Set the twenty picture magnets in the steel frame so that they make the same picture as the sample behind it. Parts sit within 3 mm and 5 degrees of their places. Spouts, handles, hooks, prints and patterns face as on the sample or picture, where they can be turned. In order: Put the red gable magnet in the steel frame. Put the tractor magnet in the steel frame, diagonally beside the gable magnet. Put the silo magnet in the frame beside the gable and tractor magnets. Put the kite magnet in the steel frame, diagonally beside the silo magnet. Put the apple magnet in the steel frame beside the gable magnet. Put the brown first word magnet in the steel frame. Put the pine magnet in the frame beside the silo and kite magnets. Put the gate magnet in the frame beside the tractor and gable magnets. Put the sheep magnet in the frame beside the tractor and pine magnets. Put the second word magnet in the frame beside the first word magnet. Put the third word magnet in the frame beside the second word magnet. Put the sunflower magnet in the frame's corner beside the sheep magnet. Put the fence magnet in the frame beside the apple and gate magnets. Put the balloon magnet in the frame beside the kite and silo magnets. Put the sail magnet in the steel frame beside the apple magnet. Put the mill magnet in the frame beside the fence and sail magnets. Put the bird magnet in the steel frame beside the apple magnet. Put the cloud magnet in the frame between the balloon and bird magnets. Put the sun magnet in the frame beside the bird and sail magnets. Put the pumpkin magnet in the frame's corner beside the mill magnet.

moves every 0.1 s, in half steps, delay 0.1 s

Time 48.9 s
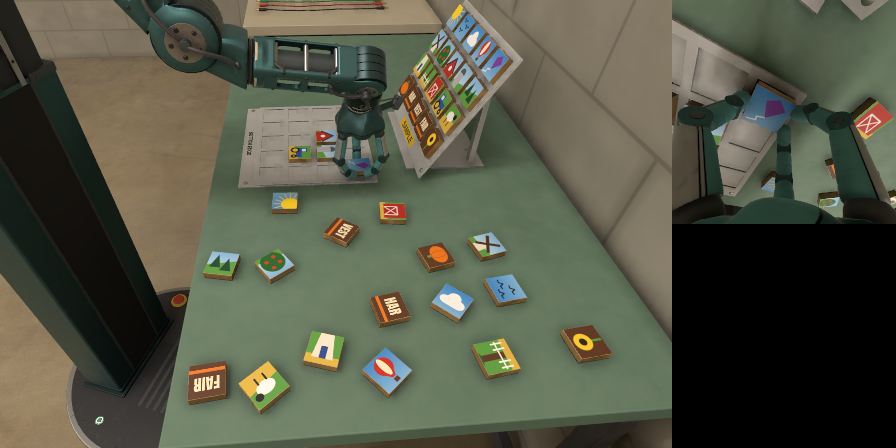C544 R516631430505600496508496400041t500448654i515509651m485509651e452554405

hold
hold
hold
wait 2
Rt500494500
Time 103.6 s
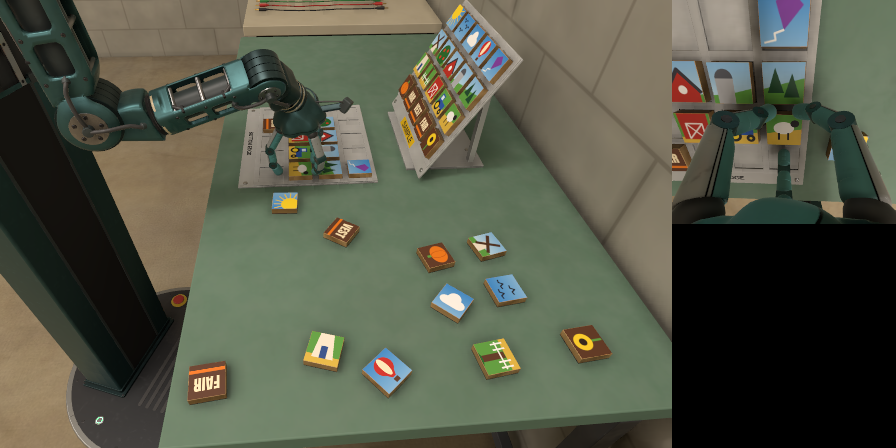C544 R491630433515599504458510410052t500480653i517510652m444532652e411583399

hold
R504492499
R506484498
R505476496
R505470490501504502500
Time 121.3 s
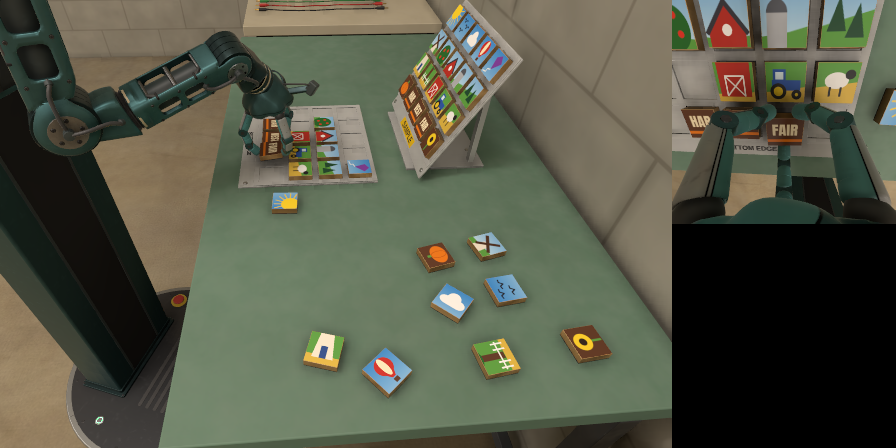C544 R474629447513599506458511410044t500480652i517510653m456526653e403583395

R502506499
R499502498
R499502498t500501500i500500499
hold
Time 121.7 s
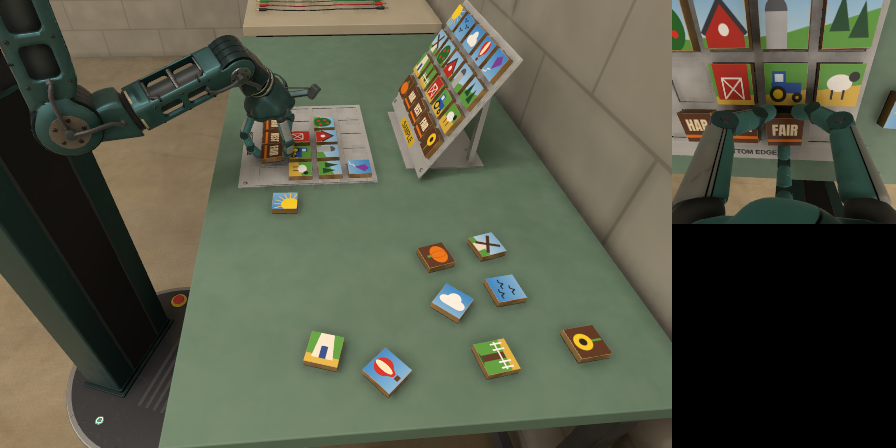C544 R475630447513599506458511410044t500480652i517510653m456525653e403583395

hold
Rm492505500
Ri498499501
hold
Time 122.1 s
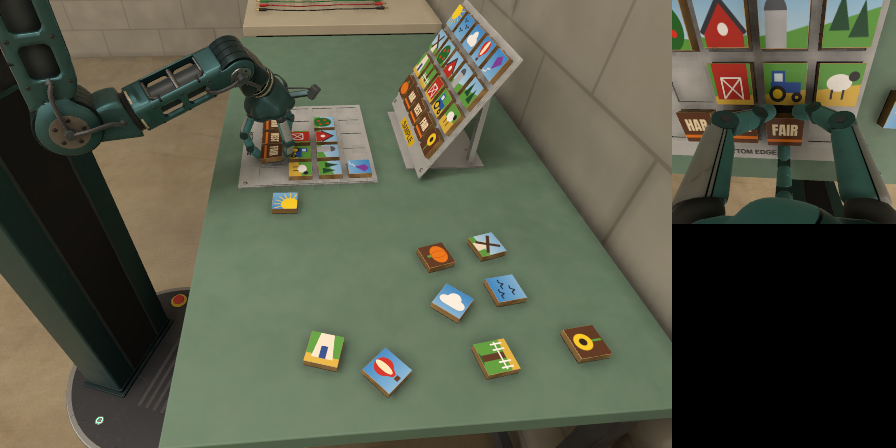C544 R475630447513599506458511410044t500480653i518510652m455526653e403583395

Ri499499501m492505500
Rm492505499
Rt500499500i501500500m492505499
Rm497502500
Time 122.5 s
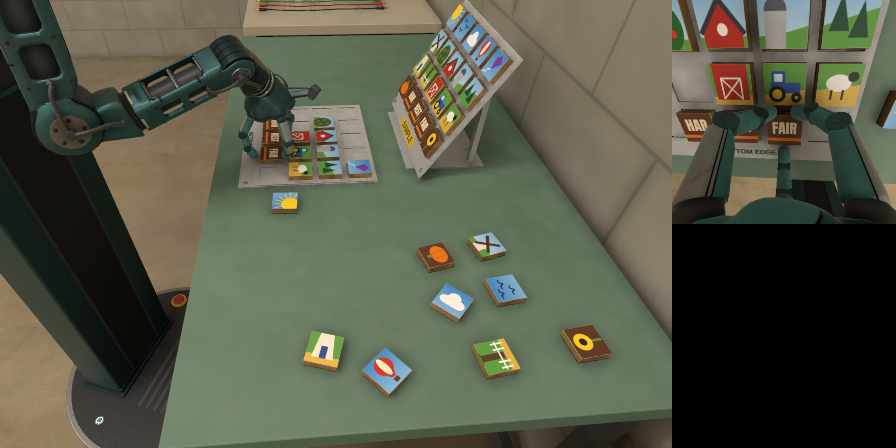C544 R475630447513599506458511410050t500481652i516509653m445532653e403583395

Ri502501499m501500500
Rt500499501m502499501
Rt500498501i501500500
Rm502499500
Rt500498500
R500500500
R502490499t500500499
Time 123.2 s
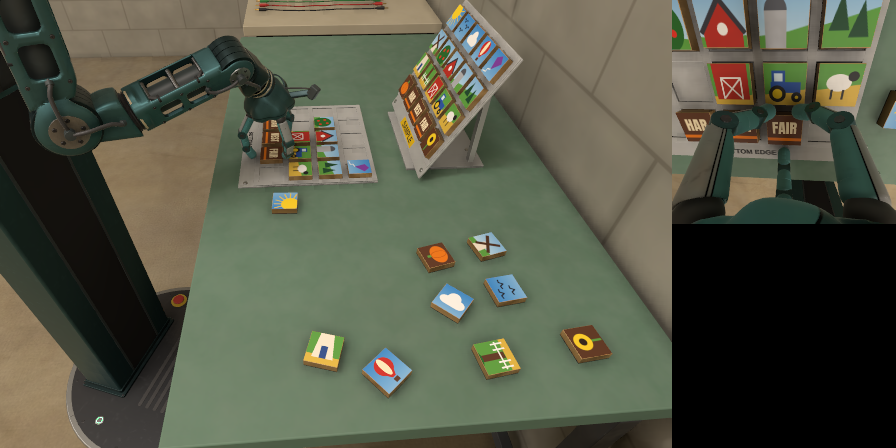C544 R474630447513599506458511410052t500479653i517510653m446531653e403583395

R504480501t500501500
R506468500m499500500
R502462499
R500462500
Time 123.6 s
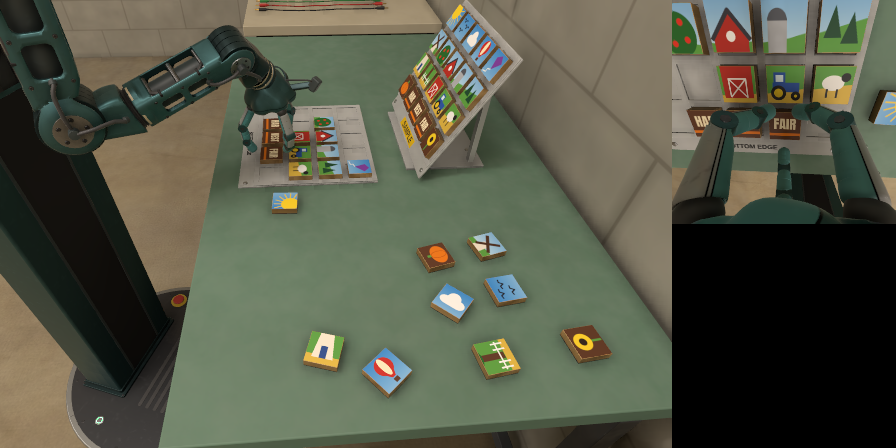C544 R475625447513599506458511410052t500480653i517510653m446531653e404583396

R500470500
R500484500
hold
hold
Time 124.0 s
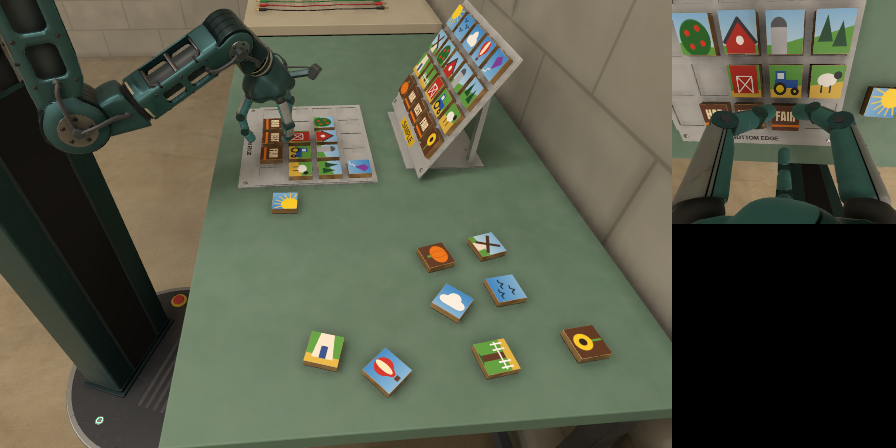C544 R475620447513599506458511410052t500480653i517510653m446531653e405583397

B500500501
B500500509
B500500521
B500500526
R501500502 B500500518
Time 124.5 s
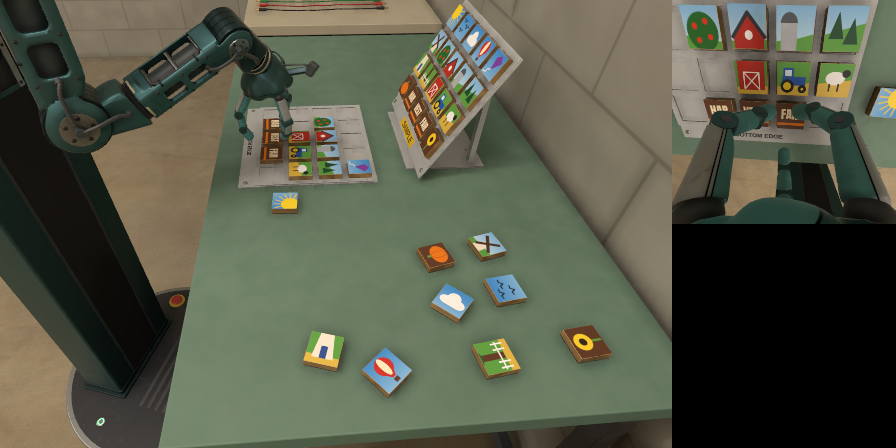C544 R473620451513599507462511408052t500480653i517510653m446531653e405583397

B504500506
B514500500
B527500499
B539500499
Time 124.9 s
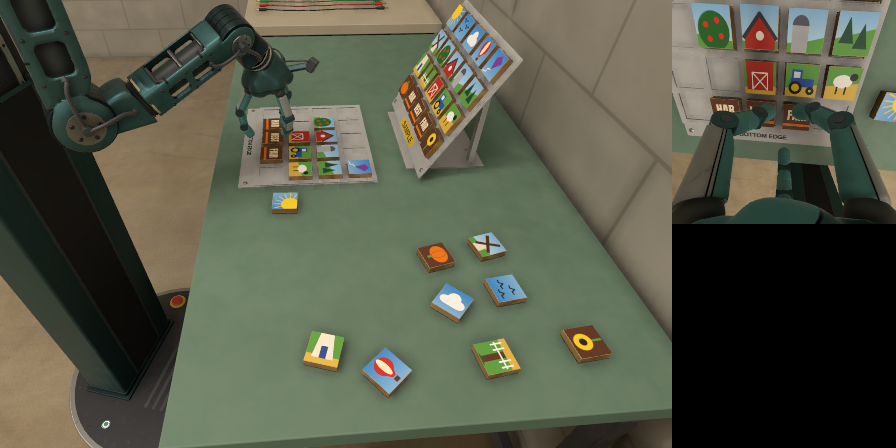C544 R475619452513599507463511408052t500480653i517510653m446531653e408583397

B549500499
B557500500
B560500500
B561500500
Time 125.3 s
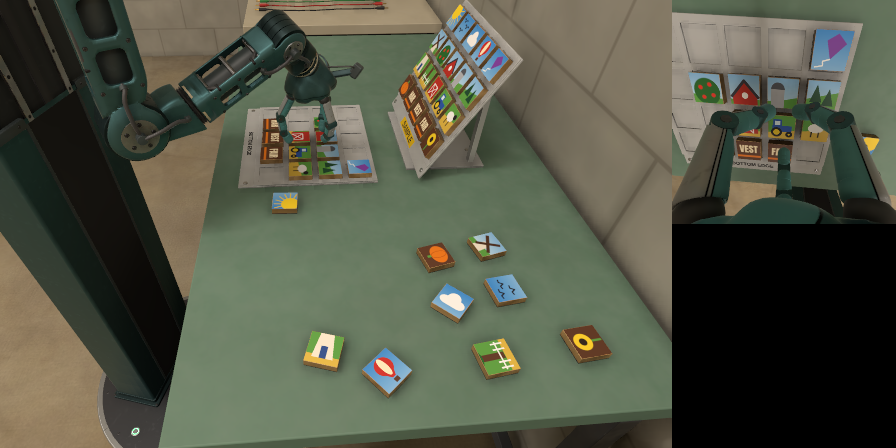C544 R498620447513599507463511408052t500480653i517510653m446531653e428583393

B559500500
B554500500
B545500500
B534500500
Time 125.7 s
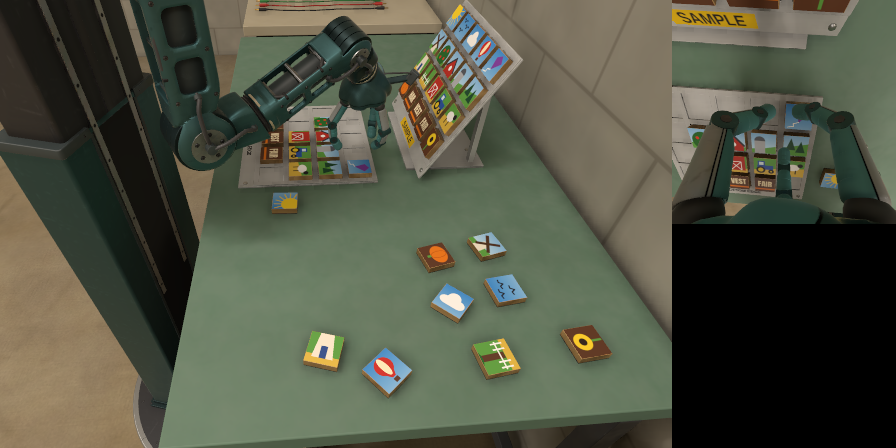C544 R526620441512599507463511408052t500480653i517510653m446531653e458583386

B522500500
hold
hold
hold
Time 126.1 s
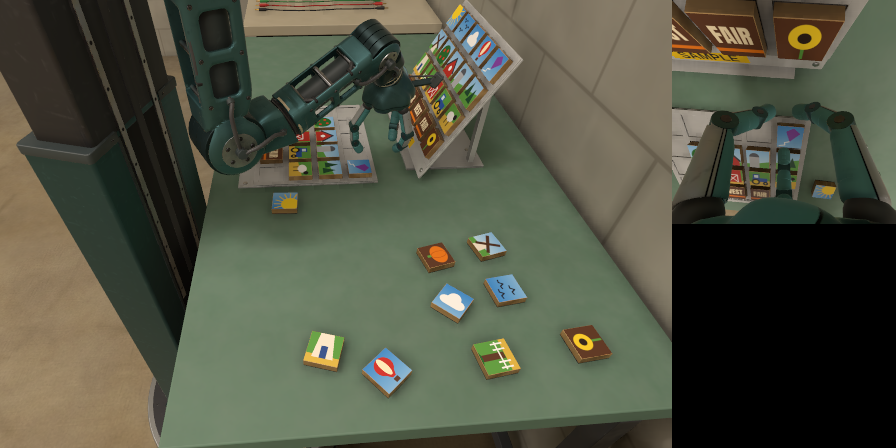C544 R531620440512599507463511408052t500480653i517510653m446531653e464583385

hold
hold
hold
R505500494500502500500
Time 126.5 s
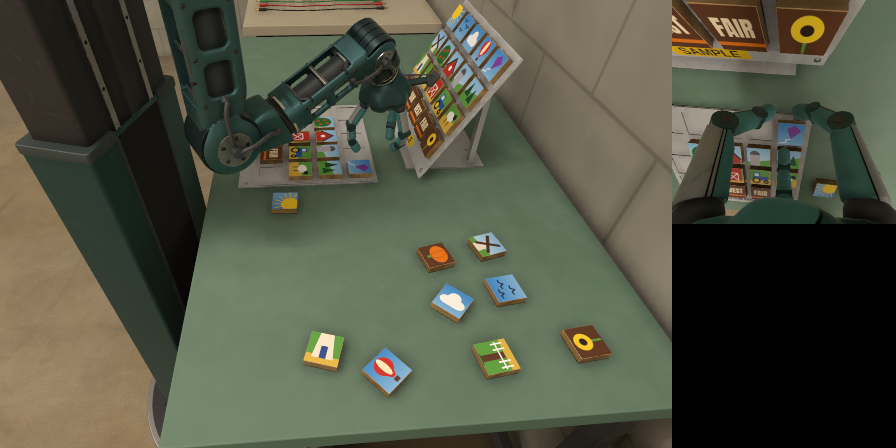C544 R530620440512599507463511408052t500480653i517510653m446531653e463583385

R503500484500504500500
R510502464501512502500
R522504443501520504500
R536506420502528506500
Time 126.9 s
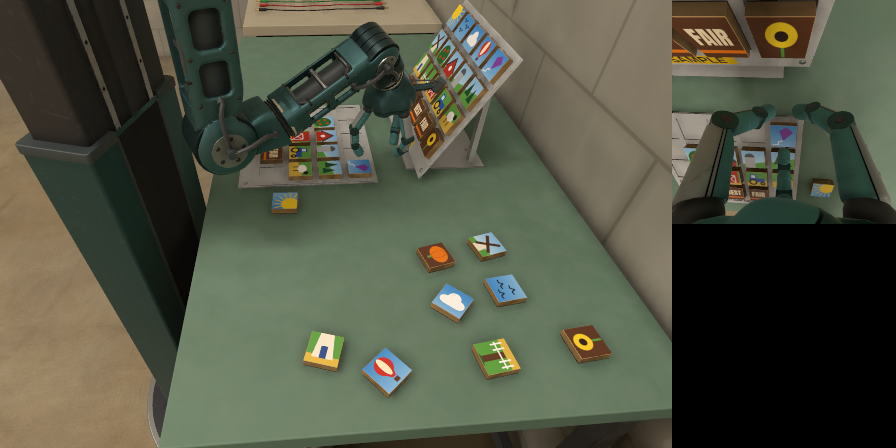C544 R532620434512599506457511410052t500480653i517510653m446531653e462583385

R545508402502536506500
R551508394502540506500
R552506392501540504500
R555506393499538504500
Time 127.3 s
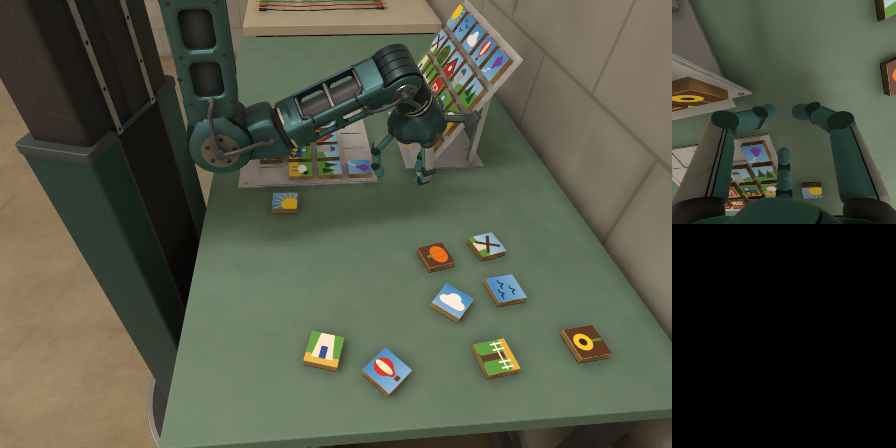C544 R542622413509599506434511425052t500480653i517510653m446531653e462583386

R559506394499536504500
R562504395499534504500
R562500395497532505500
R564500394497530505500
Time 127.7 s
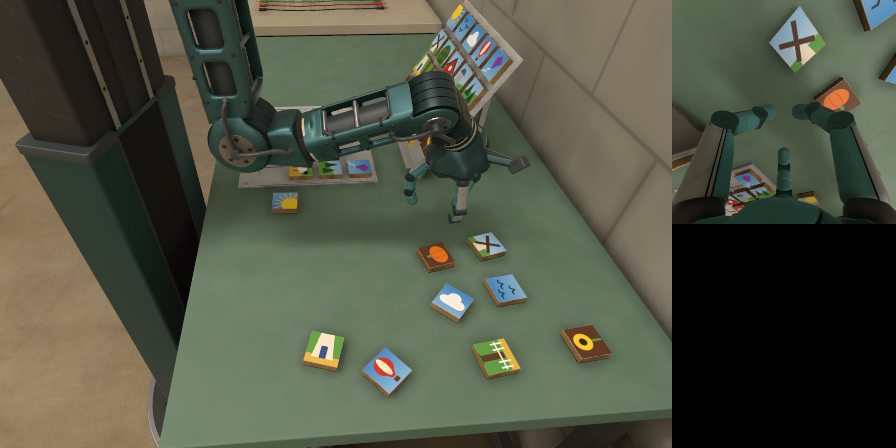C544 R555623389507600505416508446052t500480653i517510653m446531653e471583386

R562500397497528505500
R564498396497526503500
R563500399497522503500
R563500399497520503500
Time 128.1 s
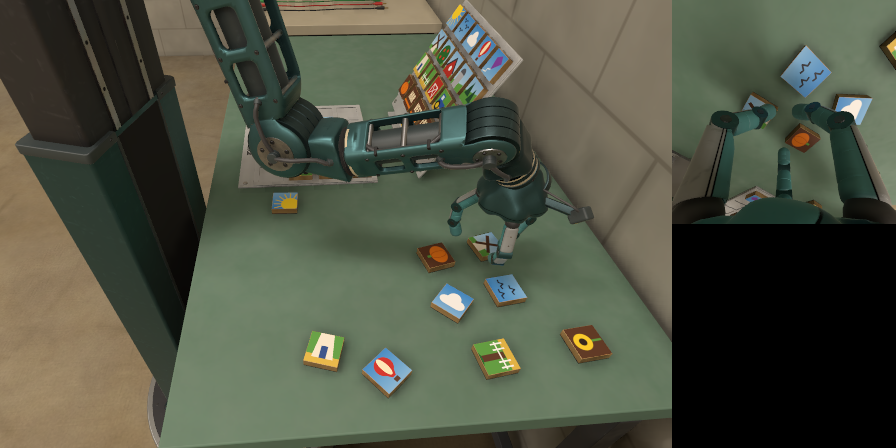C544 R569623366504600503407504464052t500480653i517510653m446531653e487580380

R563502399497518503500
R561506399497516503500
R556510405499514503500
R547514421498512501500
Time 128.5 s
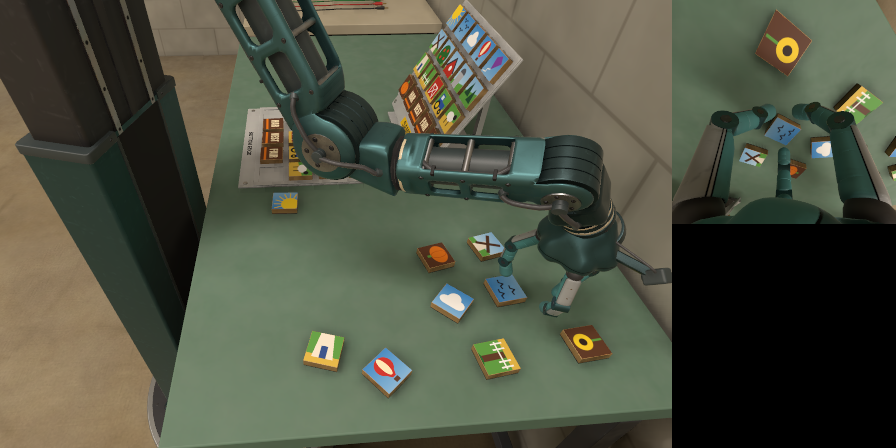C544 R584624342500600502402500478052t500480653i517510653m446531653e507570366

R534516439496508501500
R520514464498504501500
R510510484
R503506495
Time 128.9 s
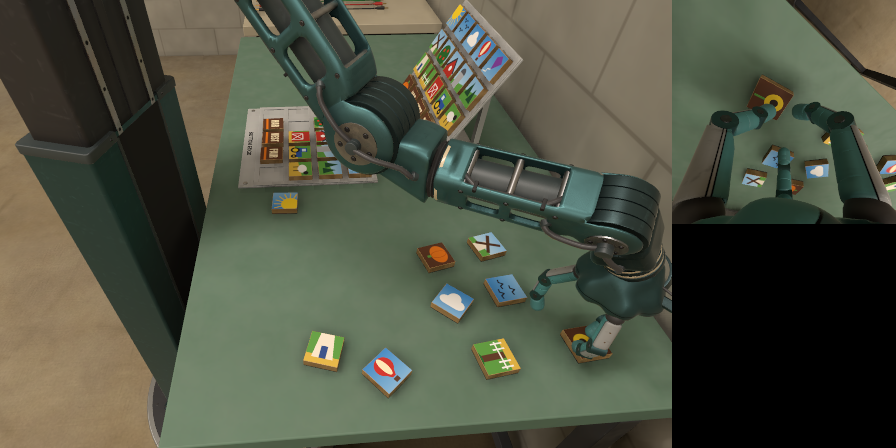C544 R589627332499600501402499482052t500480653i517510653m446531653e514564361

R500502500
hold
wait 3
Rt500496499m508495501
R500500500500502500500t500490503m507496501
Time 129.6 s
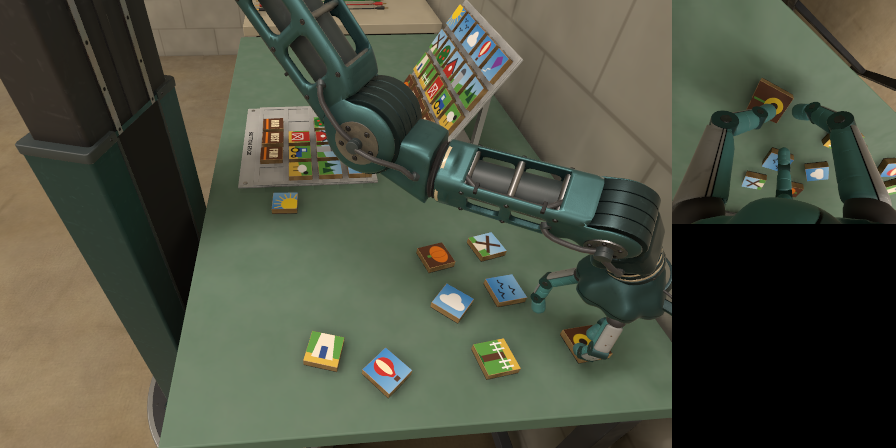C544 R589627332500600500402500482052t500480653i517510653m446531653e514563360

Rt500489503m507496501
Rt500489503m506496501
Rt500492501m506496501
Rt500492500m506496500
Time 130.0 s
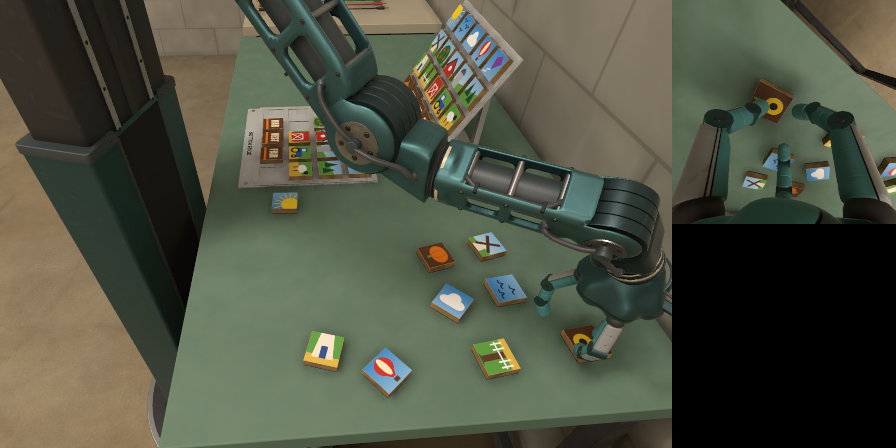C544 R589627332500600500402500483053t500469655i517510653m454527654e514563360

Rt500493500m506496500
Rt500492500m506496500
Rt500492500m505497501
Rt500492499m505497500
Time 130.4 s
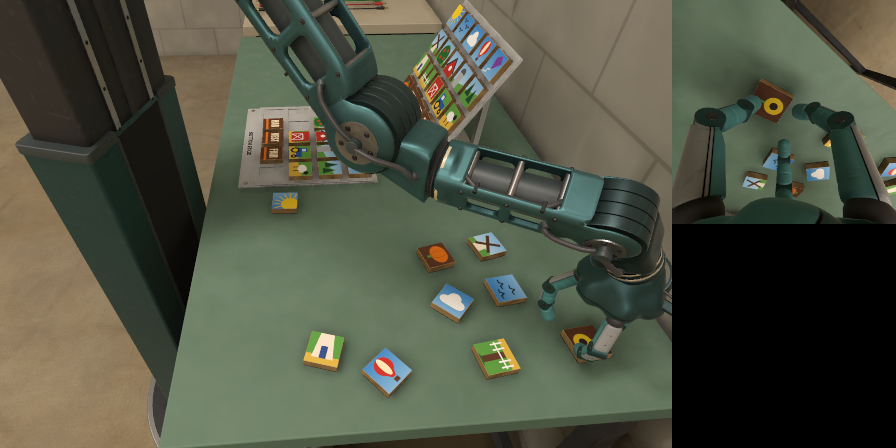C544 R589627332500600500402500483054t500459656i517510653m461523654e514563360

Rt500493499m506497500
Rt500492499m506497500
Rt500496498m507496499
Rt500491499m506497500
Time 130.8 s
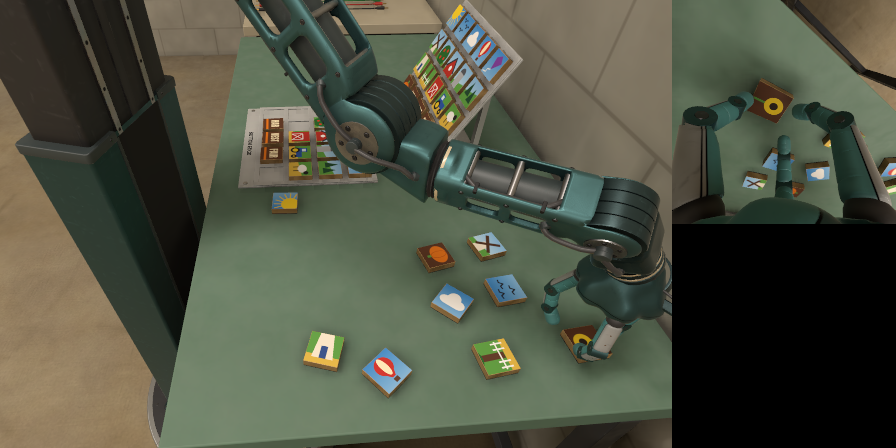C544 R589627332500600500402500483055t500449655i517510653m467519654e514563360

Rt500491499m506497500
Rt500490499m505497500
Rm506497499
Rm506497499
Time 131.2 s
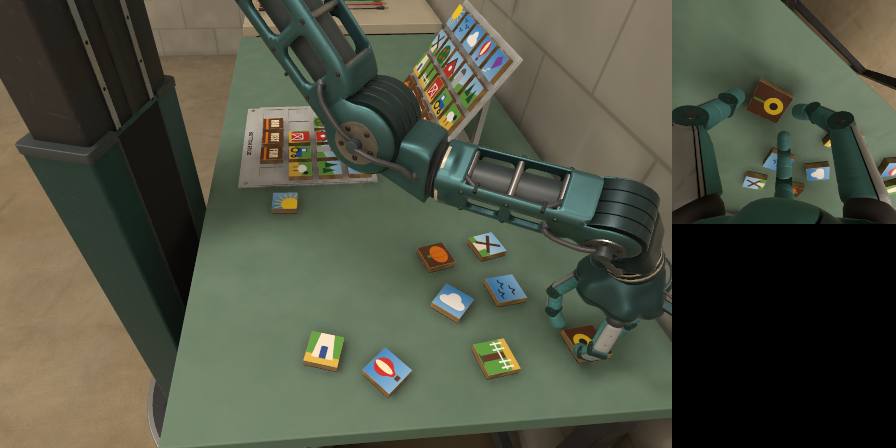C544 R589627332500600500402500483057t500439653i517510653m474515654e514563360

Rm506497499
Rm506497499
hold
hold
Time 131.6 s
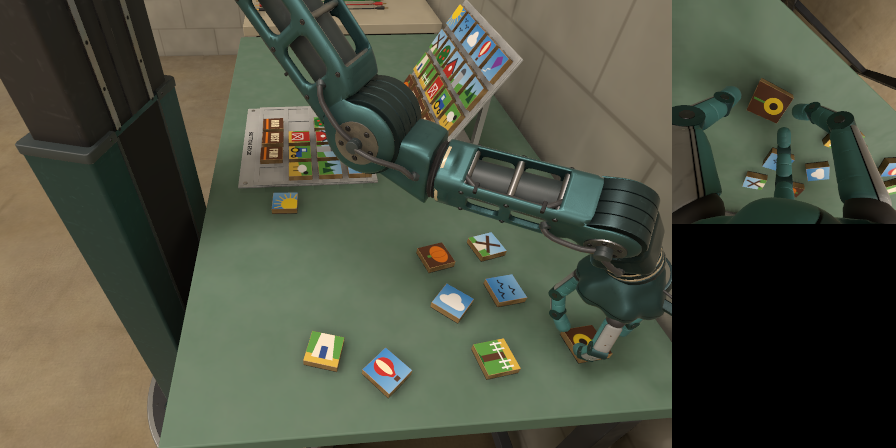C544 R589627332500600500402500483054t500436653i517510653m481511653e514563360

R496506501t500499500
R494514502497500499500
R496518501
R499518503
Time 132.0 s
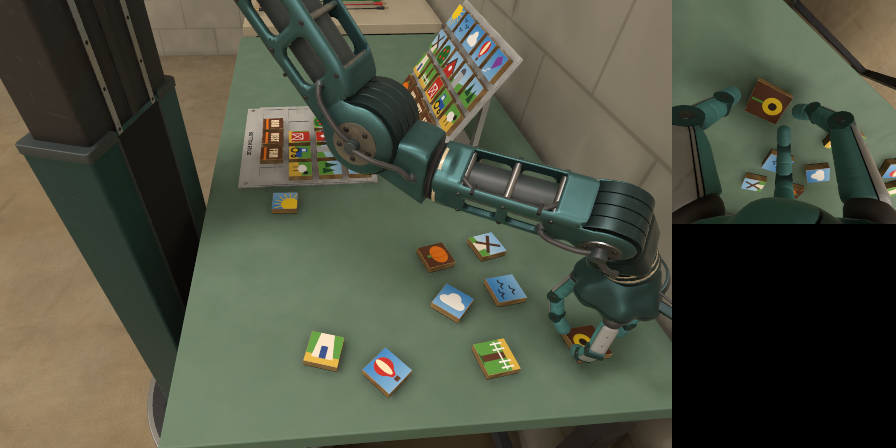C544 R588629332500600500402500483052t500436653i517510653m483510653e513564361

R501518502
R500516500
R499508498
hold
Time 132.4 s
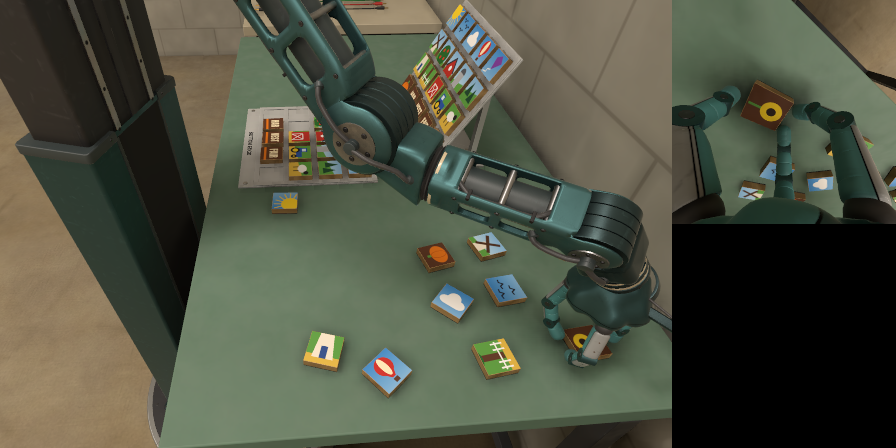C544 R588633333500600499402500483052t500436653i517510653m483510653e514564361

R500500500
hold
Rt500507501
hold
Rt500507500
